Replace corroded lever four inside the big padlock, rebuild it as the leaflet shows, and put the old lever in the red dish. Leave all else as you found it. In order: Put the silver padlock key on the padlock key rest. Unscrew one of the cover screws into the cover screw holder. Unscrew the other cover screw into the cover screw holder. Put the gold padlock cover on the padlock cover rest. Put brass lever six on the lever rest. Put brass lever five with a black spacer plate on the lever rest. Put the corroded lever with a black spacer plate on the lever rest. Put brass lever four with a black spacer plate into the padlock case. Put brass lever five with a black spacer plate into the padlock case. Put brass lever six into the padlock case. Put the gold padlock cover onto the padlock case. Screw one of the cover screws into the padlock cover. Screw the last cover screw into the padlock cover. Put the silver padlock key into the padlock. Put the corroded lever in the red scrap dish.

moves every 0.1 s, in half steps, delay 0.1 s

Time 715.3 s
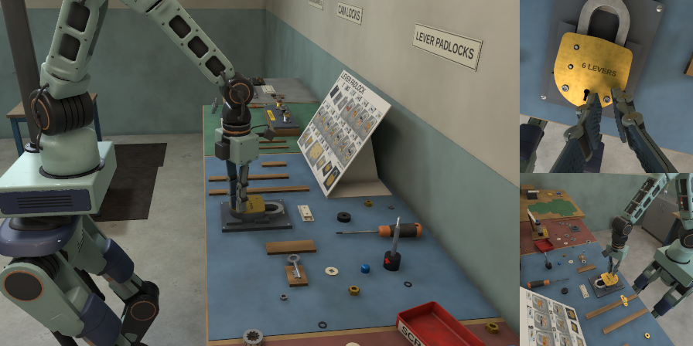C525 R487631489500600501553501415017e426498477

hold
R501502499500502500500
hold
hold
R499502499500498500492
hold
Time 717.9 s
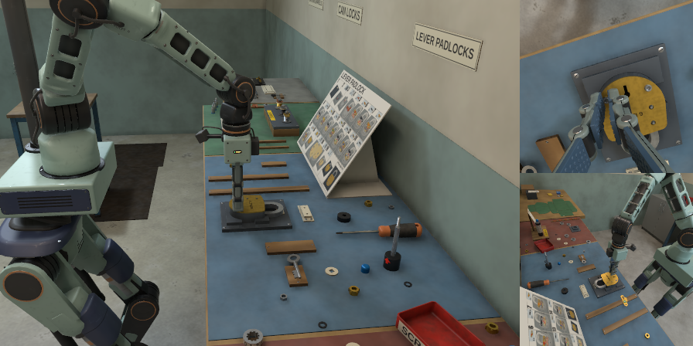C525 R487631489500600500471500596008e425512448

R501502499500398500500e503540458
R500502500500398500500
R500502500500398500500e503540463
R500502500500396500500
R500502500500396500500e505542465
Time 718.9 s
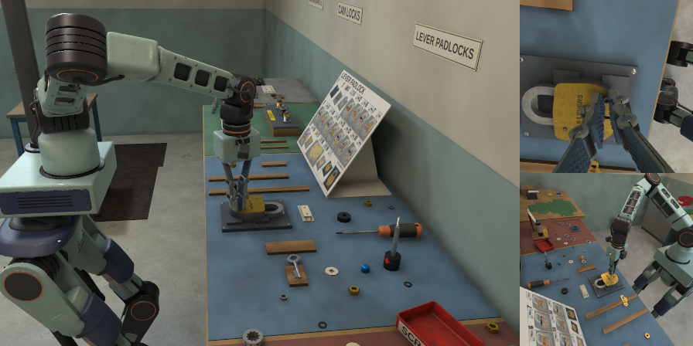C525 R487631489500600500423500436008e427533431

R500502500500398500500e505538482
R500502500499398499500
R500502500499398499500e504536485
R500502500500398500500
R501502499500396500500e504536485
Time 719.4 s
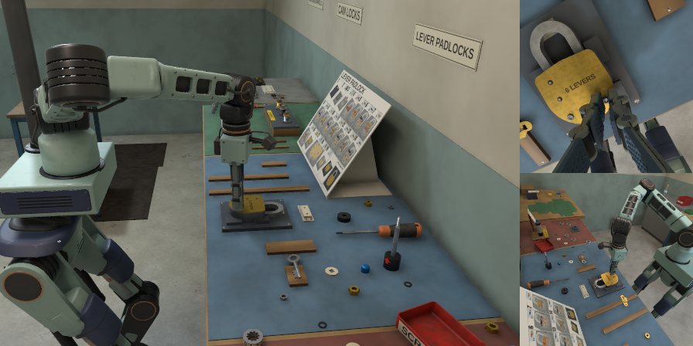C525 R487631489500600501511501401008e428542426

R500502500500398500500
R500502500500412500500e503526492
R500502500500438500500e504534490
R501502499500464500500e503536489
hold
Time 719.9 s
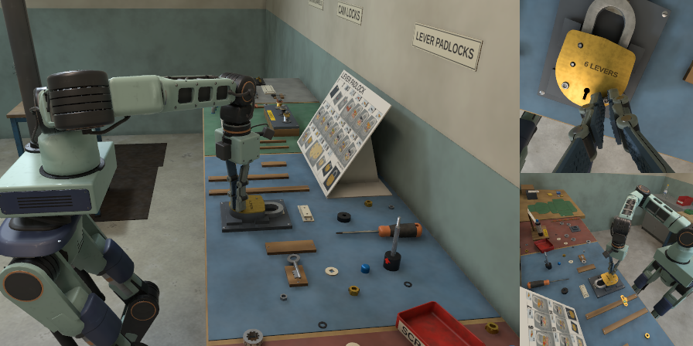C525 R487631489500600501573501431008e429551423

R501502499500498500500
hold
hold
R501502499500502500509
hold
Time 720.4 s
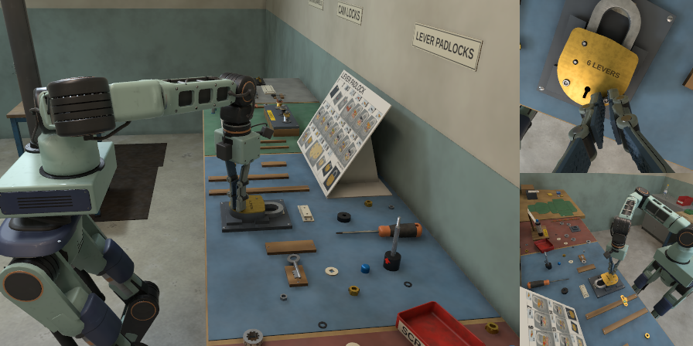C525 R487631489500600501573501432015e429551423

hold
hold
R499502501500508500500
R499500501500524500500e500498500
R500500500500550500500
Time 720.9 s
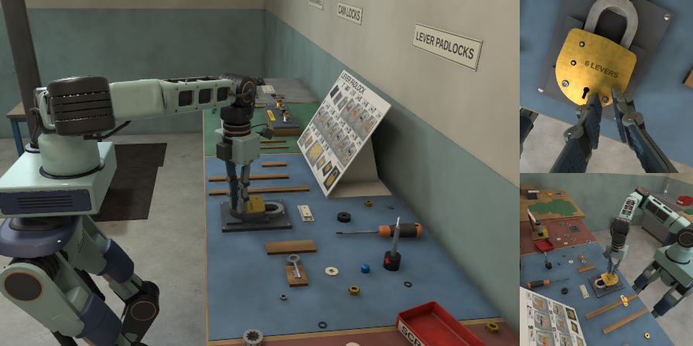C525 R487631489500600501567501426017e429551423

R500500500500580500500e497480506
R500500500500598500500
R500500500500604500500e497474508
R501500501500602500500
R500500500501602501500e496472510
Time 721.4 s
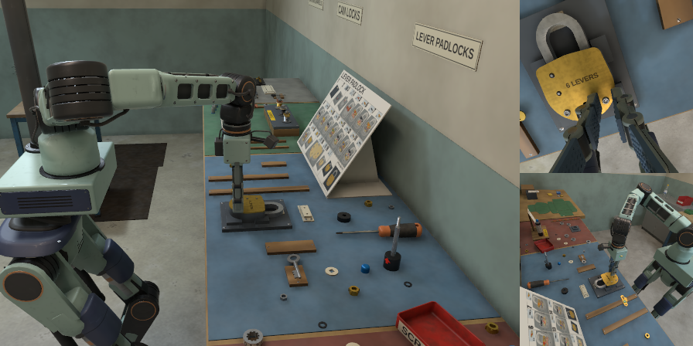C525 R487631489500600500485500401017e428544426

R500500500501602499500
R500500500501604499500e496468513
R500500500500604500500
R500500500501604501500e497468517
R499500501501604501500
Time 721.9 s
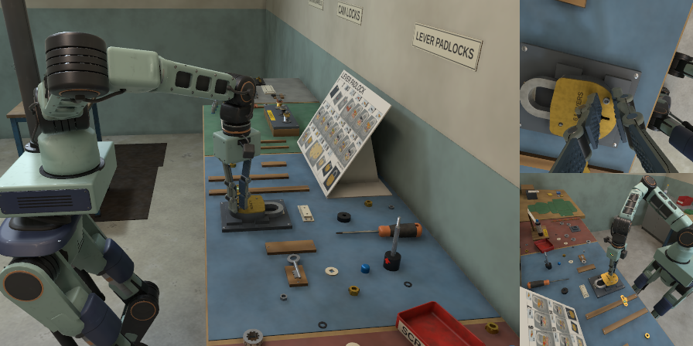C525 R487631489500600500409500458017e427535430

R500500500500604500500e497468520
R500500500500602500500
R500500500501602499500
R500500500500602500500e498464524
R500500500501604501500
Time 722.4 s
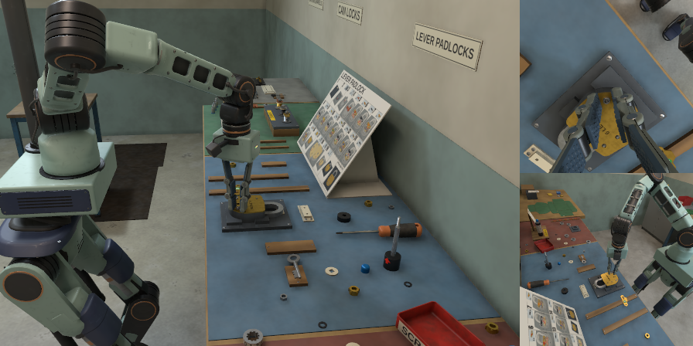C525 R487631489500600500415500552017e426525436

R501500501501604501500
R500500503500602500500e498466533
R500500500500602500500
R499500499500602500500
R500500500500604500500e498466538
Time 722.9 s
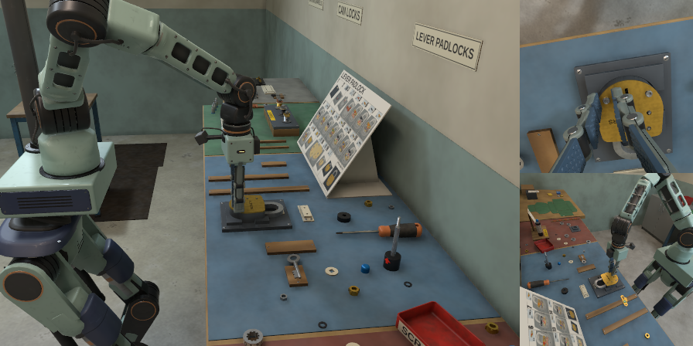C525 R487631489500600500496500600017e426514446

R500500500500602500500
R500500500501602499500e498470538
R501502501501602499500
R500502500501604501500
R500500500501604501500e499478540
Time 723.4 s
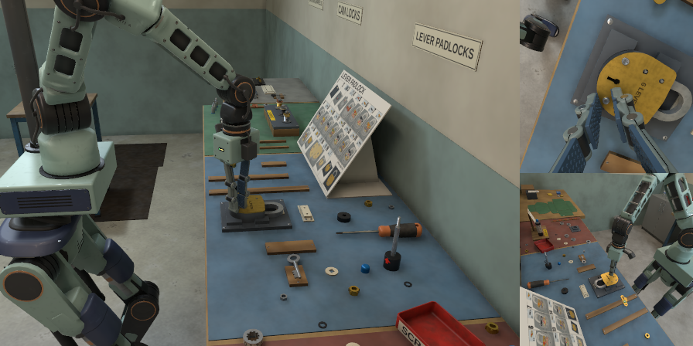C525 R487631489500600500581500558017e426506458

R501500499500602500500
R499500499500602500500e501480538
R500502503500602500500
R500502500500602500500
R501500501501602499500e500488534
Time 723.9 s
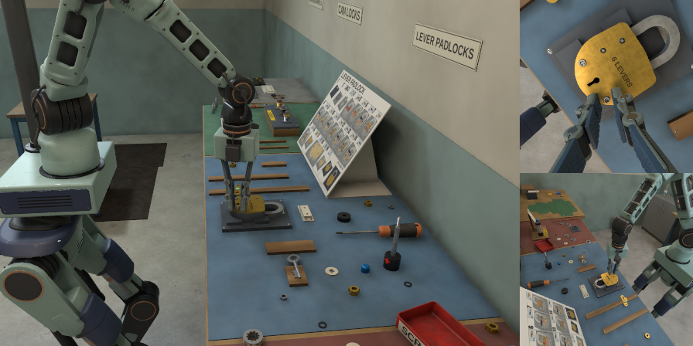C525 R487631489500600500594500465017e426501468

R500502503500604500500
R500502500500588500500e502488542
R501502501500562500500e504488544
R501502501500536500500
R501502501500514500500
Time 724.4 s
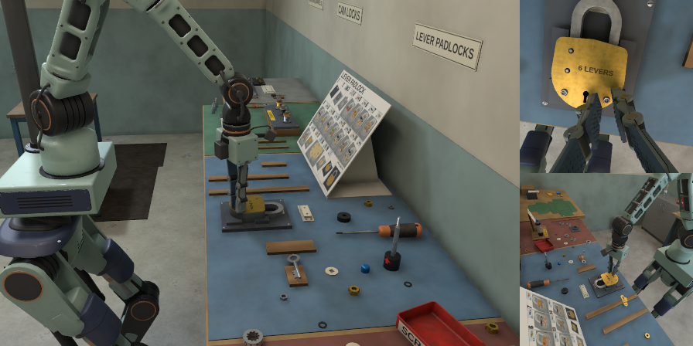C525 R487631489500600501548500412017e426498478

R500502500
hold
hold
R500502500500498500492
hold
R500502500500500500493
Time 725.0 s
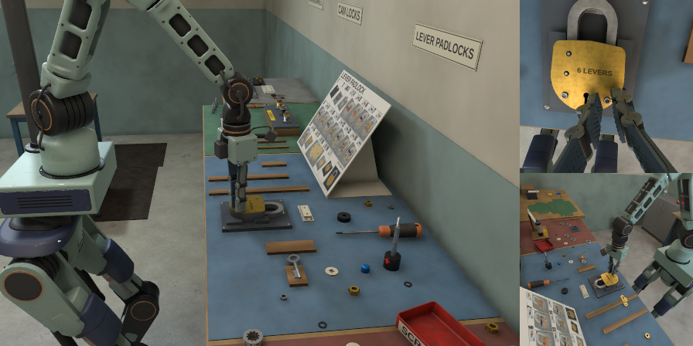C525 R487631489500600500548500412009e426498478

R500500500
hold
R500500500500500500497
R500500500500490500500
R500500500500476500500
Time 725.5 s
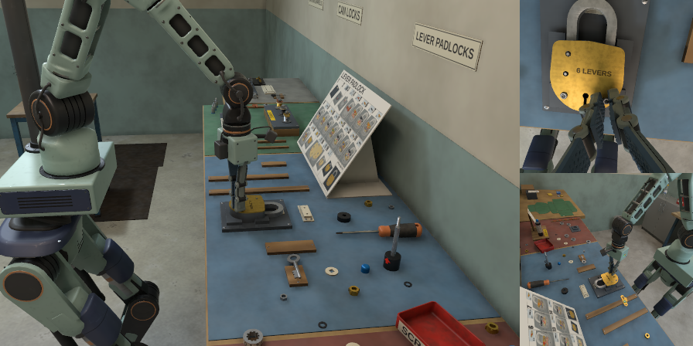C525 R487631489500600500553500415008e426498478

R500500500500450500500
R500500500500420500500
R500500500500404500500
R500500500500398500500
R500500500500398500500e498510466
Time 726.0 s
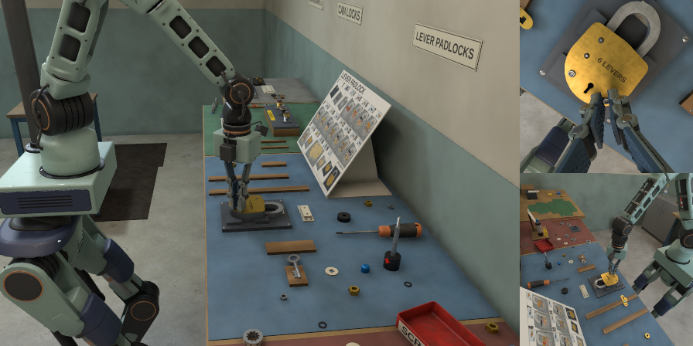C525 R487631489500600501596500471008e426500473

R500500500500398500500
R500500500500398500500e498514460
R500500500499396499500
R501500499500398500500e499518459
R500500500500398500500
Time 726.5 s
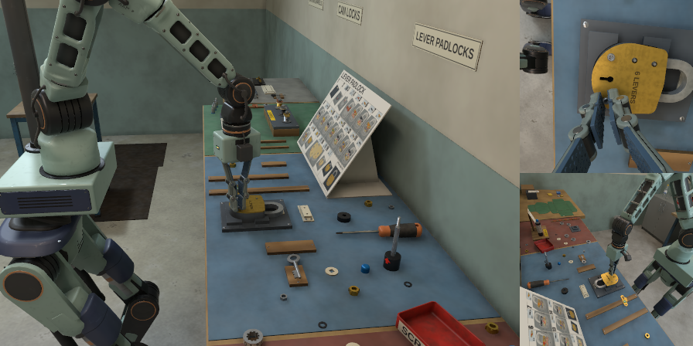C525 R487631489500600500578500563008e426504462

R500500500500396500500e499524456
R500500500500398500500
R500500500500398500500e501530455
R500500500500398500500
R500500500500396500500e502534456
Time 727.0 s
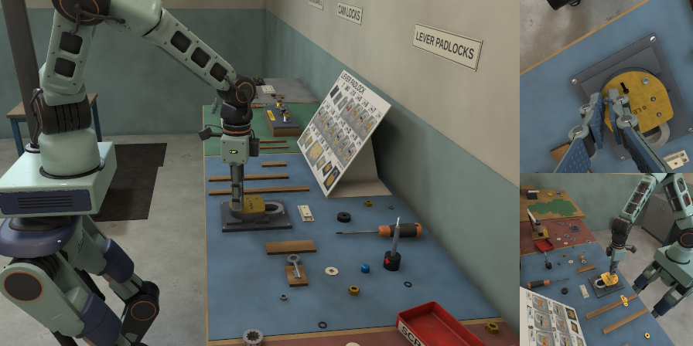C525 R487631489500600500490500599008e425511451

R500500500500398500500
R500500500500398500500e502536459
R500500500500396500500
R500500500500396500500e503538463
R500500500500398500500
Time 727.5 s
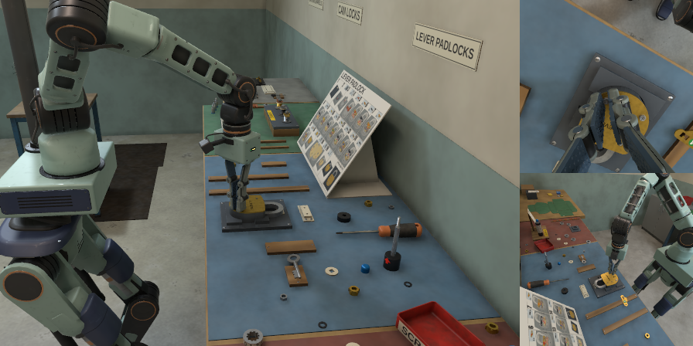C525 R487631489500600500407500538008e426520440

R499500501500398500500e502540467
R499500501500398500500
R500500500500398500500e503540472
R500500500500398500500
R500500500500396500500e503538477
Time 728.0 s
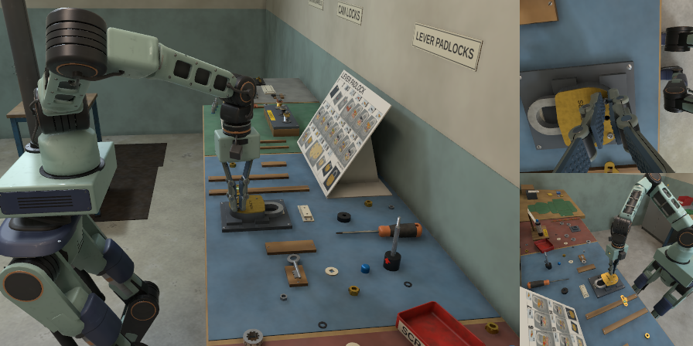C525 R487631489500600500412500453008e427531432

R500500500500396500500
R500498500500396500500e503536480
R500498500499398499500
R500498500499398499500e503534483
R500498500500398500500
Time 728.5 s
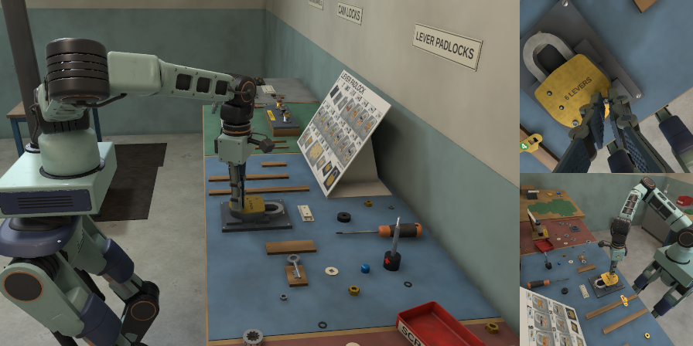C525 R487631489500600500491500400008e428541427

R500498500500396500500e503534486
R500498500500398500500
R499500499500412500500
R500498500500438500500e504532490
R500498500499464499500e506542489
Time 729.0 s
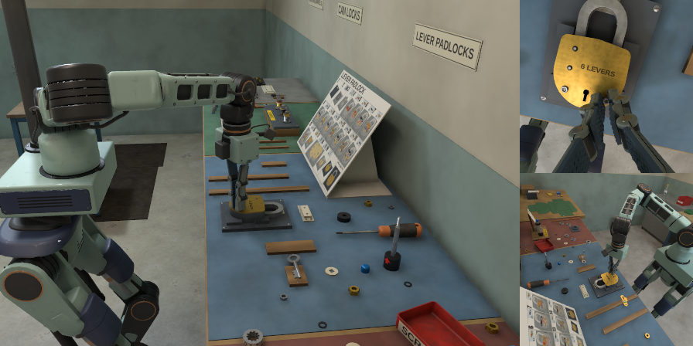C525 R487630489500600501571501429008e429549424

R500500500500486500500
hold
R500498500
hold
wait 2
R500494500e501506499
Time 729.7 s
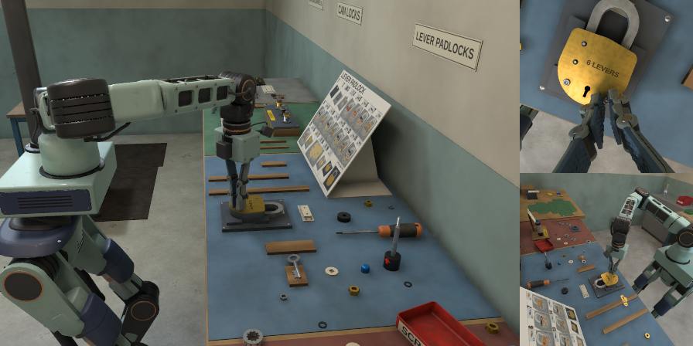C525 R487630489500600501573501431008e429552423

R503486500e503512497
R511476500e513532499
R521474499e523554500
R531482498e534578506
R534492500499498499500e544616513
